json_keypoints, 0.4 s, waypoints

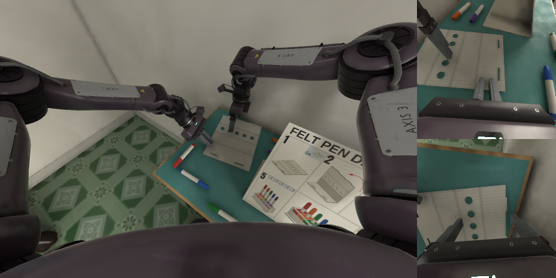R 586 -156 35, -5 2 -100, 89 -45 -5, 110. L 473 -27 29, -31 -62 -72, -90 44 0, 10. Base. Camera 130 -4 533, 58 -3 -81, -6 -100 0
{"right": {"points": [591.7, -158.4, 154.4, 528.1, -126.2, 38.0, 643.9, -185.0, 31.1]}, "left": {"points": [510.1, 46.9, 115.6, 460.0, -20.8, 28.9, 486.8, -34.1, 28.9]}, "base": [0.0, 0.0, 0.000]}

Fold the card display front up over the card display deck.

{"right": {"points": [591.3, -158.1, 154.9, 527.7, -125.9, 38.6, 643.4, -184.7, 31.6]}, "left": {"points": [509.7, 47.0, 96.6, 459.6, -20.8, 9.9, 486.4, -34.1, 9.9]}, "base": [0.0, 0.2, 0.000]}
